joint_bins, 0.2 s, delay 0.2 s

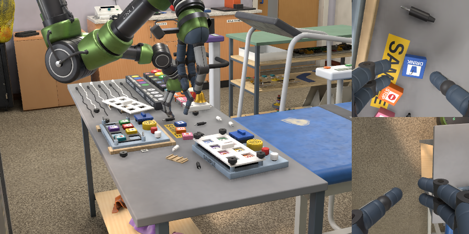R joints 41 10 121 -28 -100 -146, 378 -547 1151, 0 0 -100, -4 100 0, 20, tips 0 -19 145, 12 18 147, -12 18 147. L joints -6 11 69 -18 -44 -152, 581 194 856, -2 0 -100, 97 24 -2, 50, tips 0 34 145, 12 -33 146, -12 -33 147. Torso joints 799. Base. Camera 48 -1457 1387, 29 91 -30, 95 -31 -3

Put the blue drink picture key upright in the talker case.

128 128 128 128 128 128 41 128 128 128 128 128 128 128 128 128 128 132 117 132 137 121 101 128 128 128 128 128 128 128 128 128 128 128 128 128
